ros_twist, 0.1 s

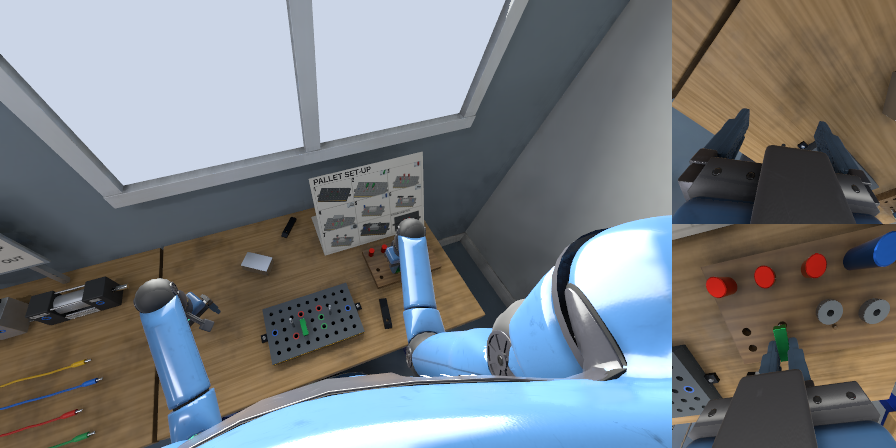R 441 -332 53, 0 0 -100, 5 -100 0, 15. L 397 290 124, 0 0 -100, 64 -77 0, 94. Base. Camera 100 -20 901, 55 -16 -82, -27 -96 0

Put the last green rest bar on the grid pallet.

right_twist: {linear: {x: -0.053, y: 0.140, z: 0.086}, angular: {x: 0.00, y: 0.00, z: 0.00}}
right_gripper: {position: 0.000}
left_twist: {linear: {x: 0.000, y: 0.000, z: 0.000}, angular: {x: 0.00, y: 0.00, z: 0.00}}
left_gripper: {position: 0.094}
cmd_vel: {linear: {x: 0.000, y: 0.000}, angular: {z: 0.00}}
